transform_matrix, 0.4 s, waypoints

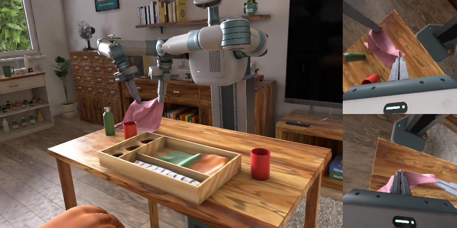R 444 -267 128, -20 24 -95, -9 96 26, 2. L 444 -104 145, -9 -30 -95, -88 48 -6, 2. Base. Camera 1425 802 460, -73 -63 -28, -64 77 -6
right matrix: -0.976 -0.085 -0.199 0.444 -0.133 0.962 0.240 -0.267 0.170 0.261 -0.950 0.128; gripper: 0.002
left matrix: -0.473 -0.876 -0.093 0.444 -0.826 0.478 -0.299 -0.104 0.307 -0.064 -0.950 0.145; gripper: 0.002
base: 0.000 0.000 0.000

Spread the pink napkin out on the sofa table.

right matrix: -0.976 -0.084 -0.201 0.405 -0.133 0.962 0.240 -0.267 0.173 0.261 -0.950 0.094; gripper: 0.004
left matrix: -0.458 -0.879 -0.135 0.405 -0.823 0.477 -0.309 -0.103 0.335 -0.031 -0.942 0.108; gripper: 0.000
